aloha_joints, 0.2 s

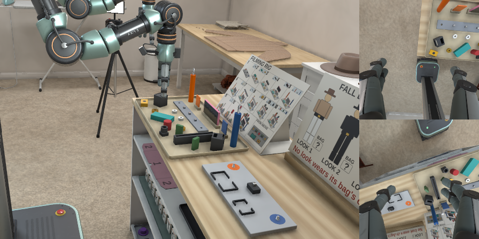R joints 13 22 101 23 -113 -67, 469 -347 246, 0 -1 -100, 32 95 0, 96, tips 0 -58 146, 12 54 147, -12 54 147. L joints 33 -8 83 -8 -116 91, 567 182 289, 0 0 -100, 0 -100 0, 126, tips 0 75 145, 12 -74 147, -12 -74 147. Torso joints 916. Base. Camera 84 -1405 643, 36 84 -41, 93 -36 8
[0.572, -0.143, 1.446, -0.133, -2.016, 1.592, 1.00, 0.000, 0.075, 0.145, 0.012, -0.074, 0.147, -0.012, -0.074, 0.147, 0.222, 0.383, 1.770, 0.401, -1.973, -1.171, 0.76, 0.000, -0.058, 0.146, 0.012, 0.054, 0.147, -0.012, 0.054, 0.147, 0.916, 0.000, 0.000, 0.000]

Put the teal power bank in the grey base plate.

[0.576, -0.143, 1.437, -0.135, -2.015, 1.592, 1.00, 0.000, 0.075, 0.145, 0.012, -0.074, 0.147, -0.012, -0.074, 0.147, 0.184, 0.341, 1.788, 0.358, -1.956, -1.090, 0.63, 0.000, -0.052, 0.146, 0.012, 0.043, 0.145, -0.012, 0.043, 0.145, 0.916, 0.000, 0.000, 0.000]
